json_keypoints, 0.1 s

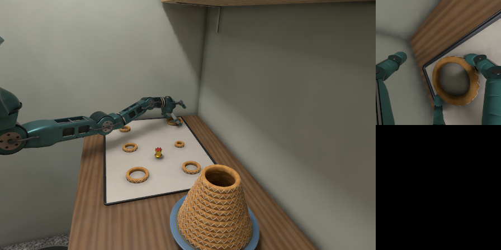R 886 15 41, 67 -5 -74, -74 5 -67, 117, tips 0 -71 152, 55 32 154, -56 32 153. Base. Camera -3 -859 583, 68 60 -43, 68 -73 7
{"arm": {"points": [805.1, 20.7, 130.0, 936.1, 11.8, 87.2, 835.2, 18.2, -4.8], "thumb": [0.0, -71.3, 152.2], "index": [55.2, 31.8, 153.7], "middle": [-56.2, 32.5, 152.7]}, "base": [0.0, 0.0, 0.000]}

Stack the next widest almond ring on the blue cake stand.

{"arm": {"points": [805.2, 20.9, 132.4, 930.6, 12.2, 84.5, 840.8, 17.7, 2.7], "thumb": [0.0, -71.4, 152.1], "index": [48.5, 29.0, 154.7], "middle": [-50.1, 30.4, 153.2]}}
